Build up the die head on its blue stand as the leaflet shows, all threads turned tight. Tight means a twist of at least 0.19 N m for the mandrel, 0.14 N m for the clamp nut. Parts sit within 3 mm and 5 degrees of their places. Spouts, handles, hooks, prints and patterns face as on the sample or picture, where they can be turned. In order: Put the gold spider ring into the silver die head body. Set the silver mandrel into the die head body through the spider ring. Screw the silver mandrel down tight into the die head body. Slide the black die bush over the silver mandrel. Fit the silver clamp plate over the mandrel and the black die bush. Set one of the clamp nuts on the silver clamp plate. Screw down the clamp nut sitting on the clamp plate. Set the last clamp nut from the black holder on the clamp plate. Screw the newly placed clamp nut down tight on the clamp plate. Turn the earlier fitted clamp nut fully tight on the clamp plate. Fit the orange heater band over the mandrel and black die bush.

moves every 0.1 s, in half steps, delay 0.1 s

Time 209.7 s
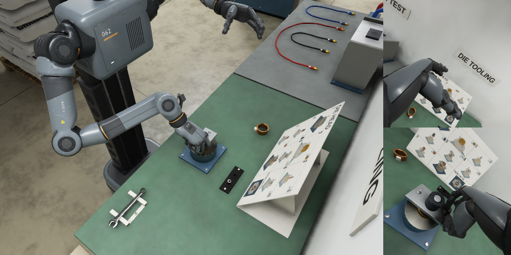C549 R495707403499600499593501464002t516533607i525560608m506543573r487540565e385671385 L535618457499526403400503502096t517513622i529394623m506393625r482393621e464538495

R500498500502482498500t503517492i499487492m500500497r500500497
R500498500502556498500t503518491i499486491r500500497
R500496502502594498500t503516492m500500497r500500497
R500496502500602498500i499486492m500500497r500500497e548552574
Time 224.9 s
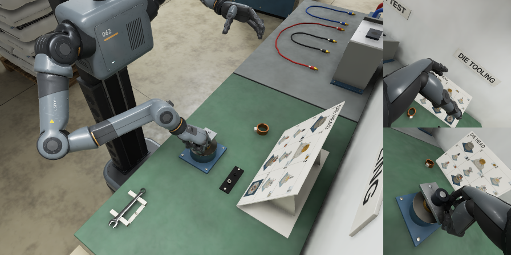C549 R495707402500600499599500484000t517535607i525559608m506543573r487540564e384668382 L535618457499526403400503502096t517513622i529394623m506393625r482393621e464538495

R500498502500602500500t503518491m500500497r500500497
R500500500500602500500t503516491i499486491m500500497
R500500500502602498500t502512494i499490494
R500500500500602500500t502504498i500497498m500500501r500500501e578526579
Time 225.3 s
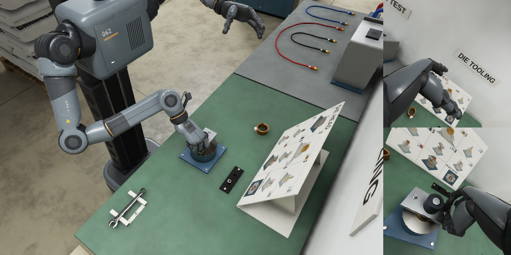C549 R494707403500600500557500418000t516535607i525559608m506543568r487540560e397682402 L535618457499526403400503502096t517513622i529394623m506393625r482393621e464538495

R500500500500596500500t501499500i500501500m500500502
R500500500500560500500t501499500i500502500
R502500500500522502500t500498500i500503501
Rt500498500i500502500
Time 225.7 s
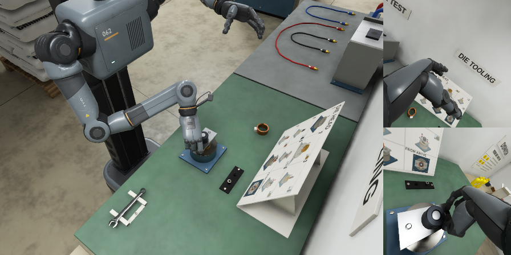C549 R494707404500600500508500400001t516534607i525559608m506543570r487540561e406684412 L535618457499526403400503502096t517513622i529394623m506393625r482393621e464538495

R500500500500500500500
R500500500500494500500
R500500498500458500500t501499500
R502500496500420500500t501500500e437488431
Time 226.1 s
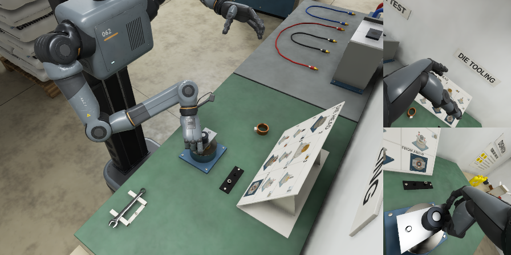C549 R494707404500600500511500401004t516532607i525561608m506543570r487540561e405684410 L535618457499526403400503502096t517513622i529394623m506393625r482393621e464538495

R500500496500402500500
R498500496500400500500
R500502498500398500500e432456420
R504500500500398500500i500498501m500500505r500500505
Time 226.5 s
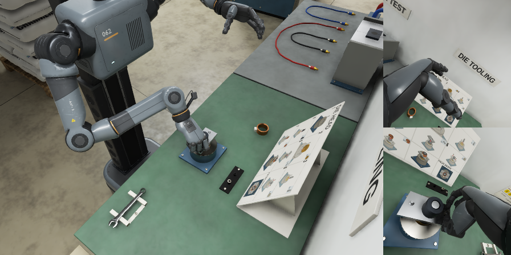C549 R494707403500600500566500425004t517531608i525561608m506543570r487540561e393680397 L535618457499526403400503502096t517513622i529394623m506393625r482393621e464538495

R504500500500396500500t501502499i500499500
R502500500500412500500t501509496i499492496m500501501r500500502
R500498498500482498500t503518492i499485491m500500497r500500498
R500498498502556498500t503522488i498482488r500500497
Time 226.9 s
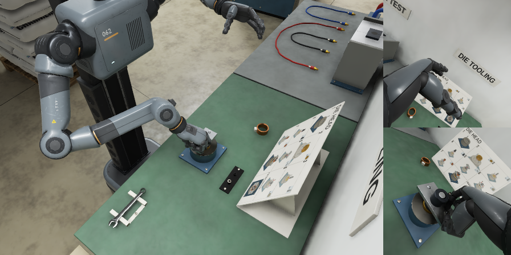C549 R495708402499600499599501489000t518534606i525558608m506544573r487540565e384668382 L535618457499526403400503502096t517513622i529394623m506393625r482393621e464538495

R498498502502594498500t504520489m500500497r500500497e529558565
R498500502500604498500t504520489i499482489m500500497r500500497
R500500500500602498500t504518490i499484490m500500497r500500497
R500500500502602500500t503513493i499488493e572536578
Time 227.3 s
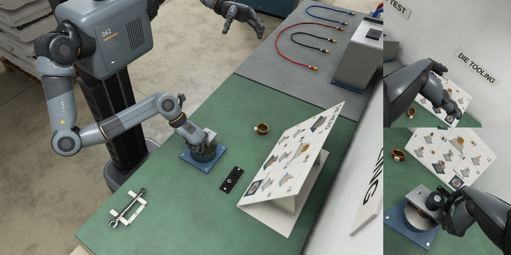C549 R494707403500600500578500437000t517535607i525558608m506544569r487540562e390677393 L535618457499526403400503502096t517513622i529394623m506393625r482393621e464538495

R500500502502604500500t501505498i500496498m500500501r500500501
R502500502500590500500t500499500i500501500m500500502r500500502
R502500500500520500500i500502500
R502500496498444502500t501498500i500503500e459488449
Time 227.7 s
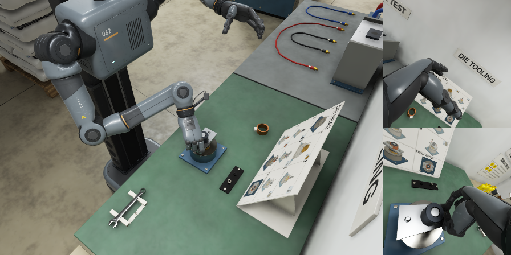C549 R494707404500600500515500401000t516534607i525559609m506543569r487540562e404684409 L535618457499526403400503502096t517513622i529394623m506393625r482393621e464538495

R499502494498406502500
R499502494500398500500t500498500
R500502496500398500500e432458420
R504500500500398500500t501501500i500497500m500500505r500500505
